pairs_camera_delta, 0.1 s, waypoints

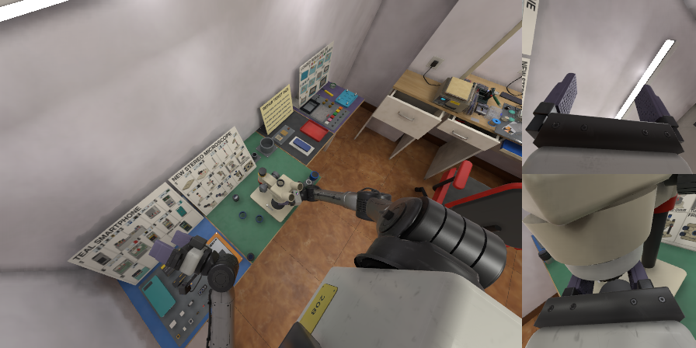R 97 122 906, -99 12 -1, -11 -88 45, 51. L -255 189 480, -90 -43 5, -1 -9 -100, 94. Base. Camera 971, 0 -46 -89

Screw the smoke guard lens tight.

R: position x=+0 y=-1 z=+0 rotation rx=+0.0 ry=-2.5 rz=-4.7 grip=-14 | L: position x=+0 y=+0 z=+0 rotation rx=+0.4 ry=+0.2 rz=+0.2 | base forward=+0 left=+0 turn_left=+0.0
